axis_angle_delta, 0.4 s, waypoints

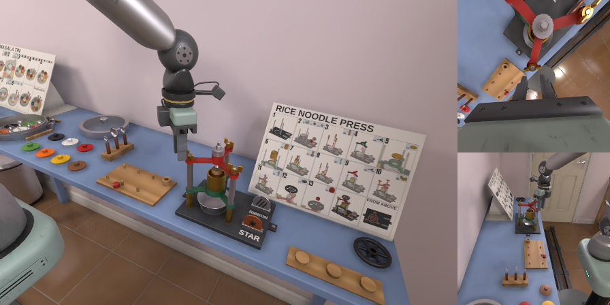R 352 -240 199, 0 0 -100, -66 -75 0, 26. Base. Camera -41 -518 490, 80 31 -51, 41 -91 9

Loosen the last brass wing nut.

position: -0.1 -0.6 0.0; rotation: 0.65 0.76 0.02 0.1; gripper: 0.1
